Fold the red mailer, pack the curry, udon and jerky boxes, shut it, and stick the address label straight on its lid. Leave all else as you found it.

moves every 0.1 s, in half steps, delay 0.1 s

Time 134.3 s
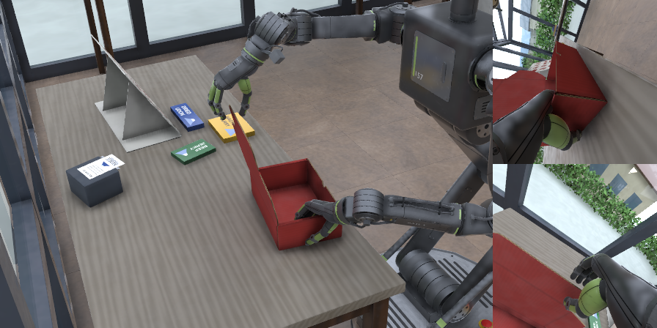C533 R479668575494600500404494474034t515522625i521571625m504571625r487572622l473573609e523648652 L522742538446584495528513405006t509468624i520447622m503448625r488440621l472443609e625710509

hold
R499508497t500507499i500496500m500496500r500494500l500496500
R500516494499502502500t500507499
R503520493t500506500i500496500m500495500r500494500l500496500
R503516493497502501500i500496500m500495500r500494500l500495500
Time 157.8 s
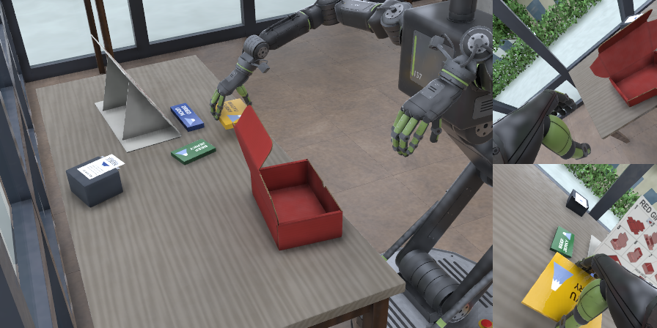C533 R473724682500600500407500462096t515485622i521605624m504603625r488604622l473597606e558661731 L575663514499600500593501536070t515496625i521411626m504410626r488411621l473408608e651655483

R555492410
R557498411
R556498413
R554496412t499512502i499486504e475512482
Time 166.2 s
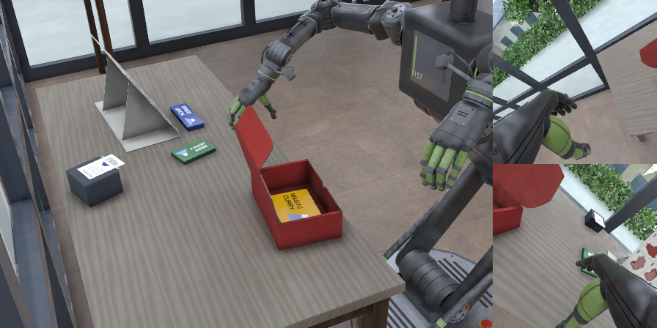C533 R488720656501600500409501458096t515481619i521610623m504613621r488613618l472611598e554664727 L581662484500600500578500563070t515496625i521411626m504410626r488411621l473408608e665652486

R431506610
R425500608 L500498500
R424496605501500503500
R422496605
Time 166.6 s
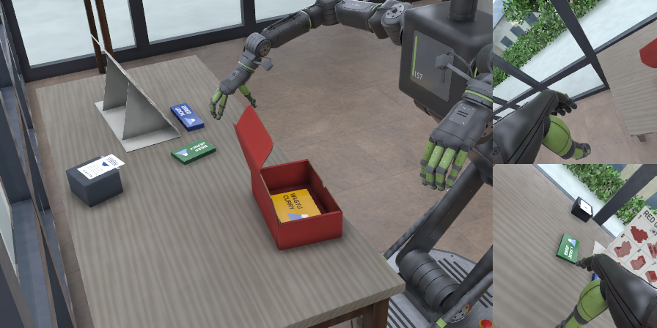C533 R473721680501600500409501458096t515481619i521610623m504613621r488613618l472611598e558661730 L581662484500600500578500563070t515496625i521411626m504410626r488411621l473408608e665652486

R421496606e472512478
R429498599e464514471
R446502577e467514470
R465504551
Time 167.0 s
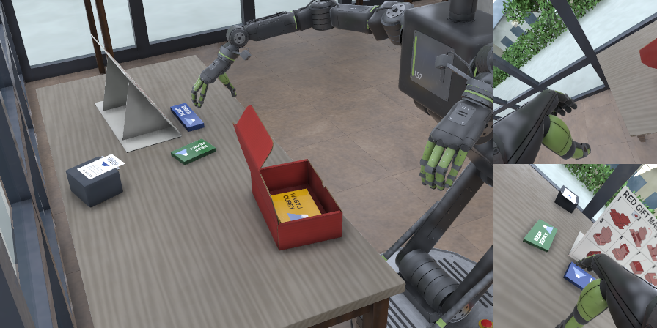C533 R457721701500600499409500458096t515481619i521610623m504613621r488613618l472611598e552664726 L580661484500600500578500563070t515496625i521411626m504410626r488411621l473408608e664652486

R484502524
R498498506
hold
hold
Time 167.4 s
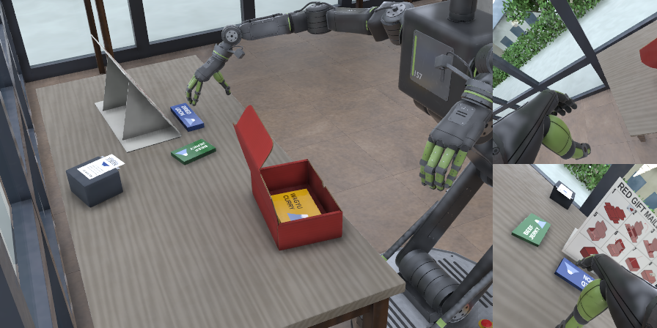C533 R453722706500600500410500457096t515481619i521610623m504613621r488613618l472611598e548666722 L580662484500600500578500563070t515496625i521411626m504410626r488411621l473408608e665651486

hold
hold
L501500498
hold
hold
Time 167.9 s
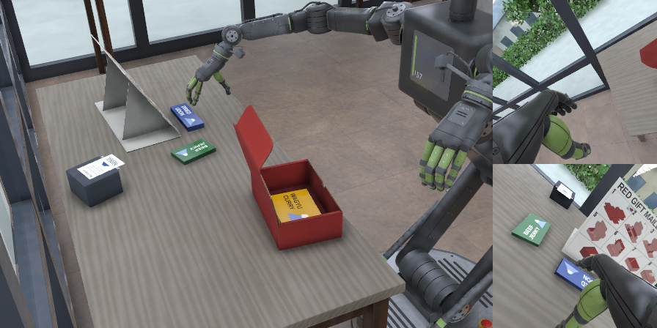C533 R453722706500600500409500457096t515481619i521610623m504613621r488613618l472611598e549666722 L580662484500600500578500563070t515496625i521411626m504410626r488411621l473408608e665651486

hold
B506495500
B516486501
B528476502
B534470502
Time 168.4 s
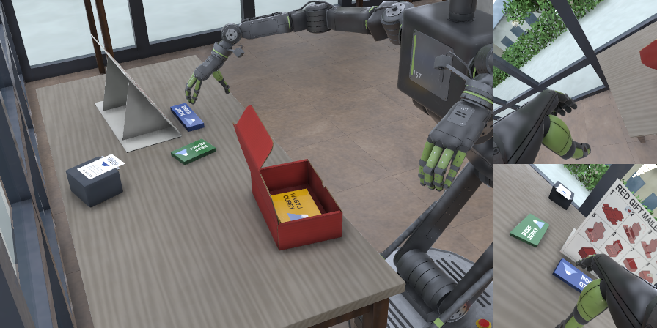C533 R451720706499600500409499457096t515480619i521610623m504613621r488613618l472611598e545666724 L579662484499600500578500563070t515496625i521411626m504410626r488411621l473408608e661651488

B534470502
L495498502 B526477502
B514488501
hold
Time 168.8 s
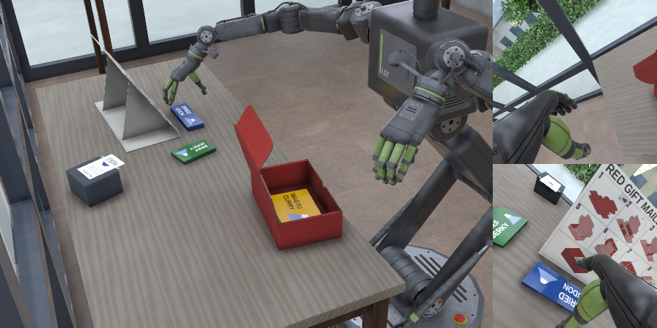C533 R430724712501600500410501457096t515481619i521610623m504613621r488613618l472611598e527666729 L558662491501600500578499563070t515496625i521411626m504410626r488411621l473408608e645651494

hold
hold
hold
hold
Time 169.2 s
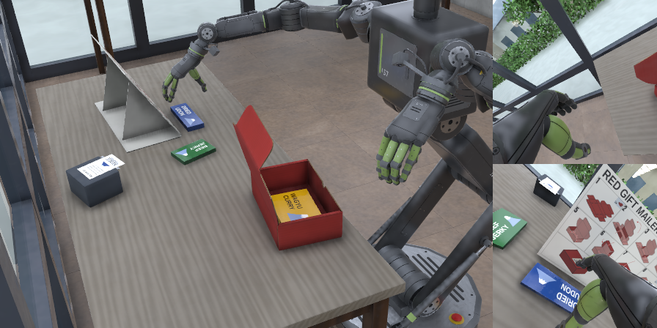C533 R433720712499600500410499457096t515481619i521610623m504613621r488613618l472611598e527665730 L562662490499600500577500563070t515496625i521411626m504410626r488411621l473408608e645651494

hold
hold
hold
hold
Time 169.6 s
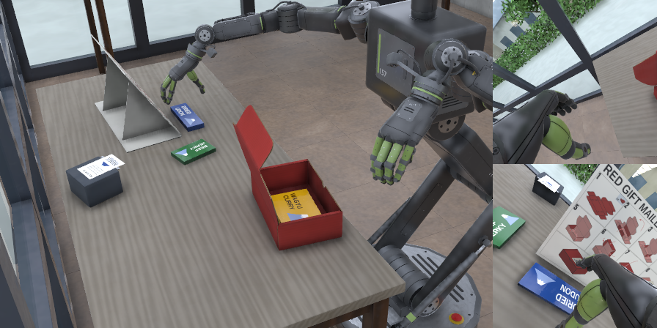C533 R431722712500600500410500457096t515481619i521610623m504613621r488613618l472611598e526666729 L559662491500600500578500563070t515496625i521411626m504410626r488411621l473408608e644651494

R503496497t500502501i500501499m500498501r500498501l500497502
R504498495t500513505i500485503m500488504r500488504l501486509
hold
Rm500490502r500491502
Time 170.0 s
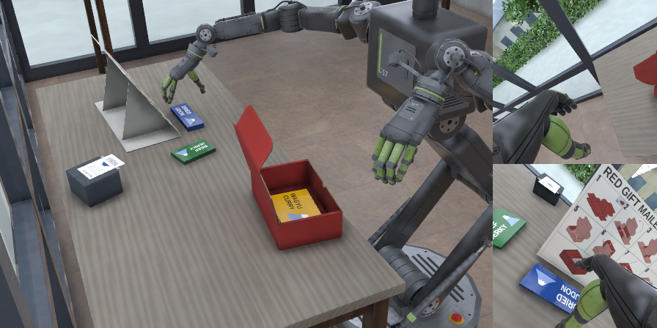C533 R431722711500600500410500457096t515484621i521605624m504609623r488609619l472606601e527666730 L560662491500600500577500563070t515496625i521411626m504410626r488411621l473408608e644651494

Rt500505501m500494500r500494500l500497501
Rt500503500m500494500r500495500
Rt500503500m500495500r500495500
Rt500504501i500499500m500499501
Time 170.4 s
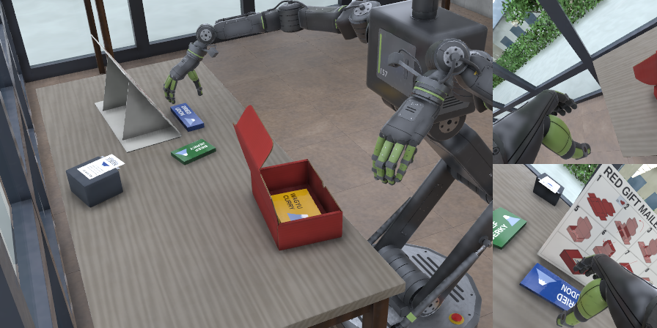C533 R432722711500600500410500457085t515495624i521595626m504597625r488598621l473593608e527666730 L560662491500600500578500563070t515496625i521411626m504410626r488411621l473408608e644651494

R501496498t500511501i500495500m500498500
R502496496t500504500i500499500
Rt500508501i500497501m500496500
Rt499496499i500503500m499500500
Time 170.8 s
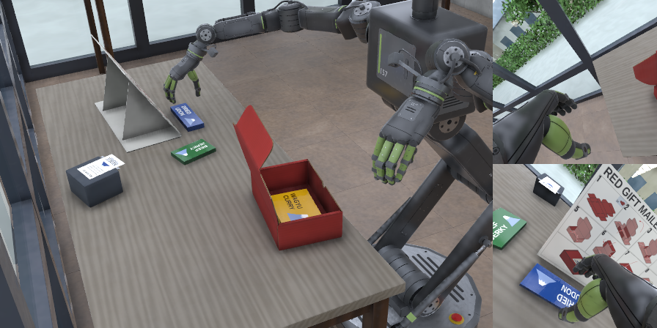C533 R431722711500600500410500457075t516503625i521591626m504594625r488595621l473592608e527666730 L560662491500600500578500563070t515496625i521411626m504410626r488411621l473408608e644651494

Rm500501500
hold
R501510498t500498500
R500530494
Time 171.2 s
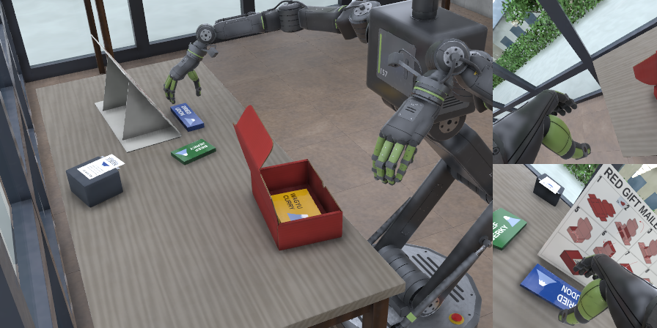C533 R431722711500600500410500457079t515500624i521594626m504594625r488595621l473592608e527666730 L560662491500600500578500563070t515496625i521411626m504410626r488411621l473408608e644651494

R500546489500502500500
R501550487
R502546490
R502542496
